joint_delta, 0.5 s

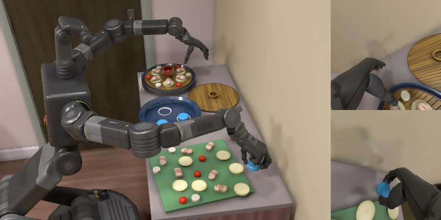R joints 121 55 -120 70 -105 62 -122, 632 -502 76, 0 0 -100, 79 -62 0, 44, tips 15 18 124, 24 76 126, 7 77 125, -10 43 56, -22 42 51. L joints 112 34 -101 63 83 -61 32, 705 252 119, 0 0 -100, -100 0 0, 96, tips 15 12 123, 21 -106 124, 4 -106 125, -13 -107 122, -28 -104 102. Torso joints 202. Base. Camera 54 -1394 1063, 22 78 -58, 95 -31 -5

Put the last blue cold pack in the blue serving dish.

R558514492744453556626485t501512498i500494499m500494499r500500501l500500500 L505500501501501497500500 T497
